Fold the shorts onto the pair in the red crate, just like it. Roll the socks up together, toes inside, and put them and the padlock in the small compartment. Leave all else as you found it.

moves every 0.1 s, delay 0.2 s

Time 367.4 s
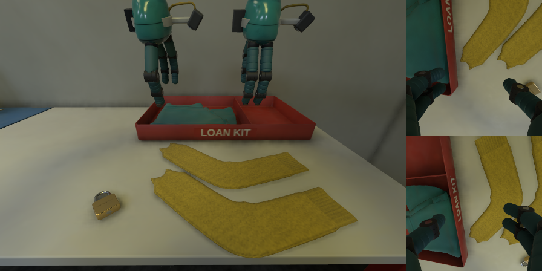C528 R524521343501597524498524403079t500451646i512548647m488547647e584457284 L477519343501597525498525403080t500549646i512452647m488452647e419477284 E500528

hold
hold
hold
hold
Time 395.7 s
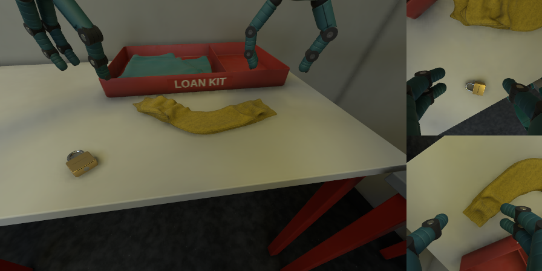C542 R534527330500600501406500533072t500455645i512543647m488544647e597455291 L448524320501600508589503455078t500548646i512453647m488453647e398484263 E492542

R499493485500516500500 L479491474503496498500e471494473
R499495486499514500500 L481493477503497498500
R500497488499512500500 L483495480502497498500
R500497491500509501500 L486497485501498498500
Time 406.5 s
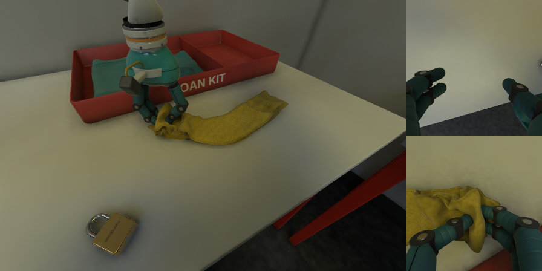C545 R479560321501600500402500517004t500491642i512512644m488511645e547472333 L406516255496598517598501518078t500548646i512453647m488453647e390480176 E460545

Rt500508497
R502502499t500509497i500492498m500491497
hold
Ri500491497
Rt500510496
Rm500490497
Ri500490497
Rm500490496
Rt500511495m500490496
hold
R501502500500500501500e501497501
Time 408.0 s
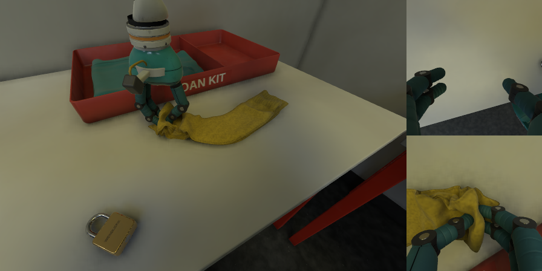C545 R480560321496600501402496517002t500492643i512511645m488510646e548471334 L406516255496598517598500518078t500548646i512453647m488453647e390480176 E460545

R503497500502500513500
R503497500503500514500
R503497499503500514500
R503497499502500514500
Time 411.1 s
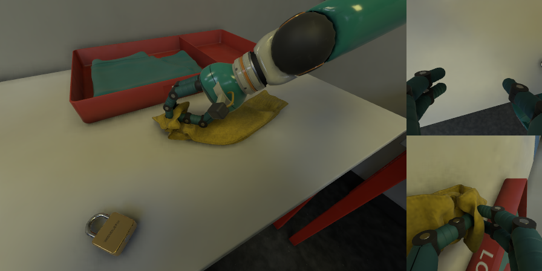C545 R487555319423562514439422511001t500492643i512511646m488510646e599487322 L406516255496598517598501518078t500548646i512453647m488453647e390480176 E460545

R503499500497500484500t500491502i500505501m500506501
R503499499497500485500t500490502i500507501m500508501e477477511
R503499499497500485500t500494501m500505500
R503499500497500485500t500495500i500504500m500504500
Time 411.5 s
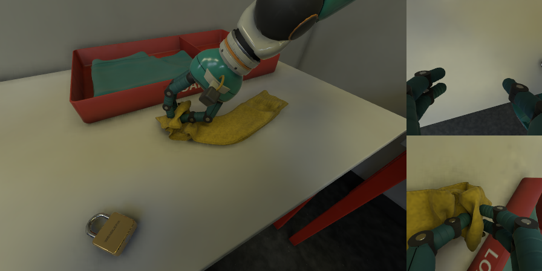C545 R488555319439579511423438514013t500485645i512515646m488515646e590476329 L406516255496598517598501518078t500548646i512453647m488453647e390480176 E460545

R504500499497500485500
R504500498497500485500t500496500i500504500m500504500
R504500499497500486500
R504500499498500488500t500496500i500505500m500505500
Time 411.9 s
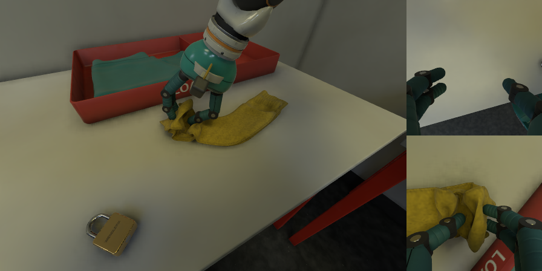C545 R490556319458590507411457516023t500479645i512519647m488519647e580469332 L406516255496598517598501518078t500548646i512453647m488453647e390480176 E460545

R504500499499500490500
R504500499498500492500t500496500i500504500m500504500
R504500499498500493500i500503500m500503500
R504500500499500494500t500496500i500504500m500504500
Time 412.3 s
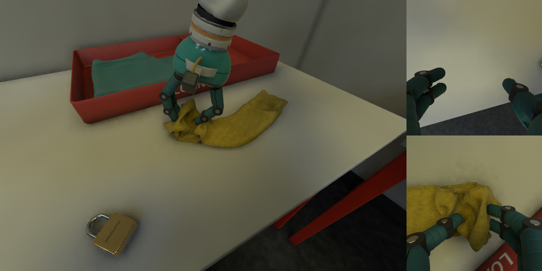C545 R493556318474596505405474516032t500475645i512524647m488524647e573466334 L406516255496598517598501518078t500548646i512453647m488453647e390480176 E460545

R504500499499500494500t500496500m500504500
R504499499499500495500t500496500i500504500m500504500
R503499500499500495500t500496500i500504500m500504500
R503500500500500496500
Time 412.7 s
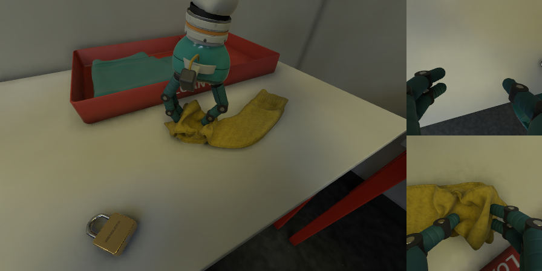C545 R495556318483599503403483517041t500470645i512528647m488529647e570465334 L406516255496598517598501518078t500548646i512453647m488453647e390480176 E460545

R502500499500500498500
R501500499
hold
hold
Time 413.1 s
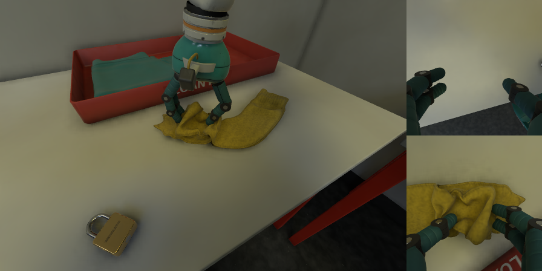C545 R496556318488599502402488517047t500467645i512532647m488532647e568465334 L406516255496598517598501518078t500548646i512453647m488453647e390480176 E460545

R499495500500501499500t500499500i500501500m500501500
R499490501499501497500t500497500i500503500m500503500
R498484501499500496500
R497480500499499495500t500496500i500504500m500504500
R497477499498499495500t500494500i500506500m500505500
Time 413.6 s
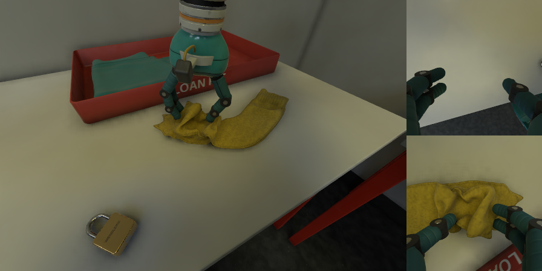C545 R496553318491600502402490518050t500466645i512533647m488533647e567463334 L406516255496598517598501518078t500548646i512453647m488453647e390480176 E460545

R498474499496500496500t500496500i500504500m500504500e496484500
R498473499495500498500t500490500i500510500m500510500e500483499
R498473499494500499500t500496500i500504500m500504500
R497473498494500500500t500490500i500510500m500510500
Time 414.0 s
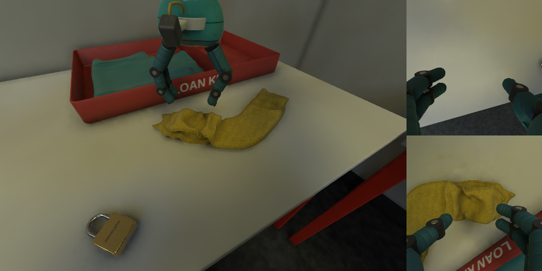C545 R495542318497600498402497517061t500461645i512538647m488538647e565457334 L406516255496598517598500518078t500548646i512453647m488453647e390480176 E460545

R498474497494500500500t500497500i500504500m500504500
R498476497494500500500t500489500i500511500m500511500
R498479497495500500500t500496500i500504500m500504500
R499483497496500500500t500489500i500510500m500510500
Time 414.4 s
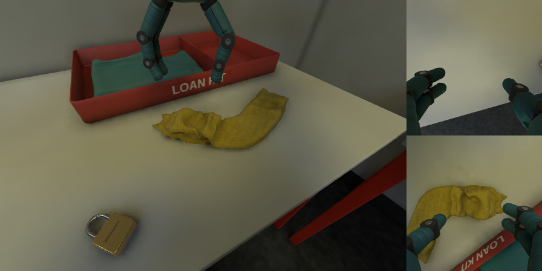C545 R494530316497599489402499517078t500452645i512547647m488547647e567452333 L406516255496598517598501518078t500548646i512453647m488453647e390480176 E460545

R499488497497500500500t500490500i500510500m500510500
R499494499t500492500
hold
hold
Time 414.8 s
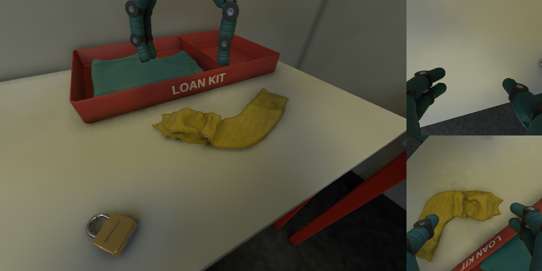C545 R493523315497599483402500517101t500440646i512558647m488558647e568450333 L406516255496598517598501518078t500548646i512453647m488453647e390480176 E460545

hold
R499502501t500501500i500499500m500499500
R498503501t500503500i500497500m500497500
R497505502501501499500t500506500i500499500m500499500
R496506504502501499500t500510501i500496501m500496501
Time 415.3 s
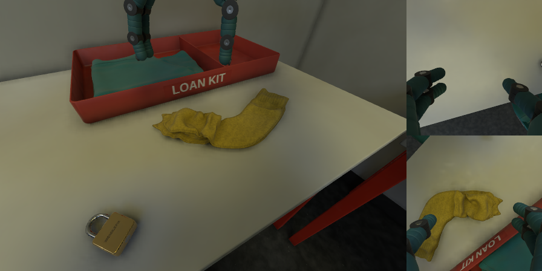C545 R493524315497599483402500517105t500439645i512561647m488560647e568450333 L406516255496598517598501518078t500548646i512453647m488453647e390480176 E460545

R496507504503501499500t500503500i500496500m500496500
R496508503
R495508504502501500500t500499499i500498499m500498499
R495509504503501500500i500497499m500497499
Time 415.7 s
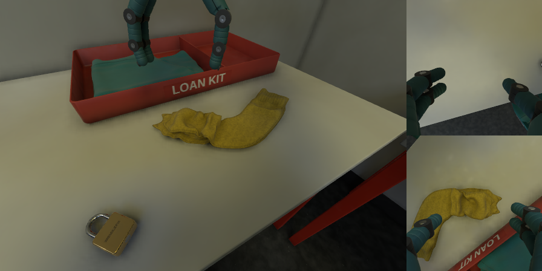C545 R491526317498599486402501519093t500447646i512557647m488557647e565451333 L406516255496598517598501518078t500548646i512453647m488453647e390480176 E460545

R495509504503501500500t500502500i500496500m500496500
R496508503502501499500t500503500i500495500m500495500
R496508503503501499500t500504500i500495500m500495500
R496509503t500507500i500495500m500495500
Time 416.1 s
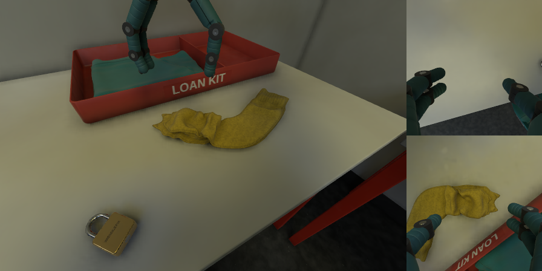C545 R489530318498599490402500520090t500446645i512553647m488553647e562453334 L406516255496598517598501518078t500548646i512453647m488453647e390480176 E460545

R497509503502501500500t500508500i500495500m500495500
R497508503503501500500t500505500i500495500m500495500
R497508502503501500500t500506500i500495500m500495500e493500500
R498509501503501499500t500504500i500495500m500495500
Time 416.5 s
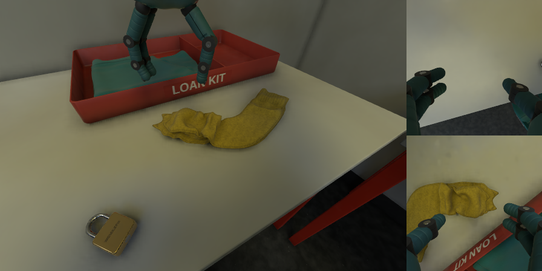C545 R488534320499600493402500521077t500453645i512547647m488547647e560455334 L406516255496598517598501518078t500548646i512453647m488453647e390480176 E460545

R498509501t500506500i500495500m500495500
R499509501502500500500i500495500m500495500
R499509501503501500500t500505500i500495500m500495500
R499509500t500505500i500495500m500495500
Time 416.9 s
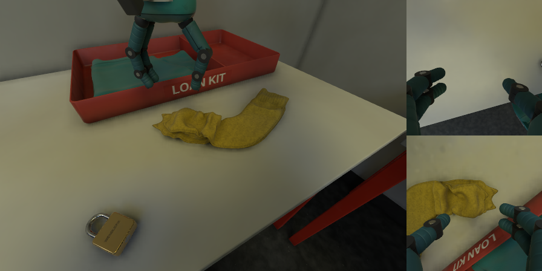C545 R487538321500600497403500522066t500459645i512541647m488541647e557455334 L406516255496598517598501518078t500548646i512453647m488453647e390480176 E460545

R500509500501500499500t500505500i500495500m500495500
R500510500t500505500i500495500m500495500
R500510500i500495500m500495500
R500509500t500503500i500497500m500497500
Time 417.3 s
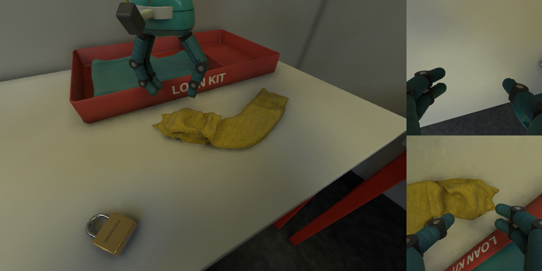C545 R486542321500600500403500523054t500465645i512536647m488535647e555457334 L406516255496598517598501518078t500548646i512453647m488453647e390480176 E460545

R500509500t500503500i500497500m500497500
R500510500t500503500
R500510500t500508499i500493499m500493499
R500510501t500504500i500495500m500495500
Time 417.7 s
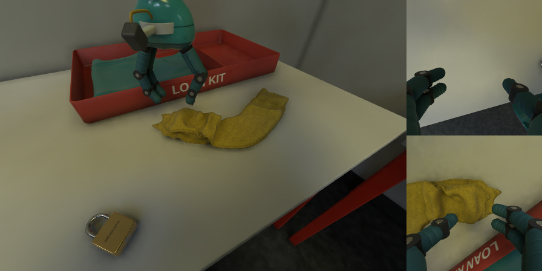C545 R486546321501600500403501523046t500469645i512531647m488531647e554460334 L406516255496598517598501518078t500548646i512453647m488453647e390480176 E460545

R500509501i500497500m500497500
R500508500t500506499i500495499m500495499
R500506499t500502500i500498500m500498500
R500504500t500506499i500495499m500495499
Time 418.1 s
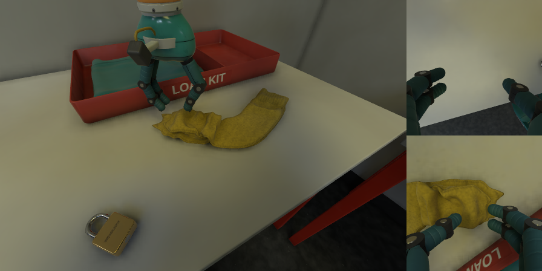C545 R486550321501600500403501523035t500474645i512526646m488526646e554462334 L406516255496598517598501518078t500548646i512453647m488453647e390480176 E460545

R500502500t500497501i500501501m500501501
hold
hold
Rm500501500
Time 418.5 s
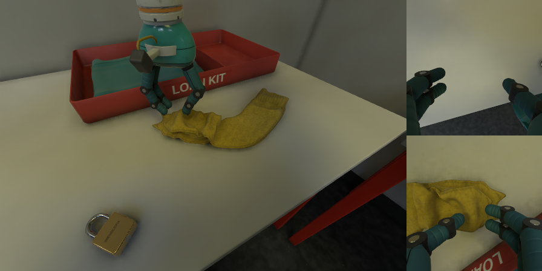C545 R486552321501600500403501523028t500478645i512523646m488523646e553463334 L406516255496598517598501518078t500548646i512453647m488453647e390480176 E460545

hold
R500502500
R500504501
R500507500
R500509500
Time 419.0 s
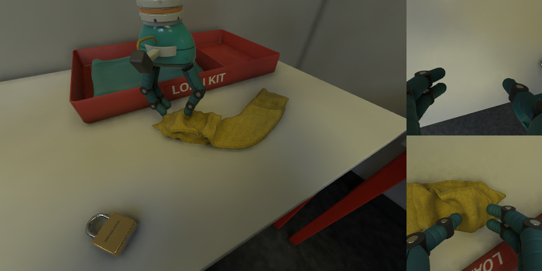C545 R486552321501600500403501523033t500474646i512525647m488524647e553464334 L406516255496598517598501518078t500548646i512453647m488453647e390480176 E460545

R500511500
R500511500e495503499
R500511500
R499510500
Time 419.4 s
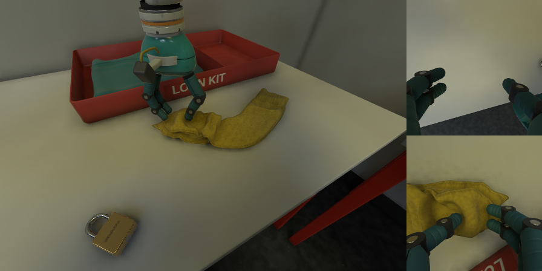C545 R486556321501600500403501523033t500474646i512525647m488525647e553466334 L406516255496598517598501518078t500548646i512453647m488453647e390480176 E460545

R500509500
R501507500500500499500
hold
Rt500501500
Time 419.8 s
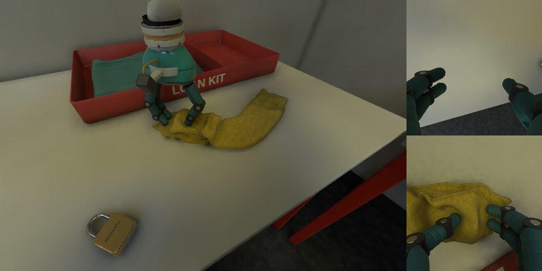C545 R486560321500600500403500523033t500474645i512524646m488524647e551467334 L406516255496598517598501518078t500548646i512453647m488453647e390480176 E460545

hold
hold
R502506500t500503500i500499501m500498500
R503505499t500505499i500497500m500496499
R504505499t500511497i500492498m500491498
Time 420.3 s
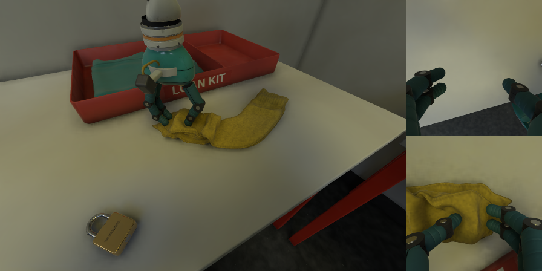C545 R486560321501600500403501523033t500474645i512524646m488524647e551467334 L406516255496598517598500518078t500548646i512453647m488453647e390480176 E460545

R504505499t500516495i500488497m500488496
R504504500i500490498m500489497
R504503500t500509498i500492499m500492498
R504502499t500506499i500494499m500494499
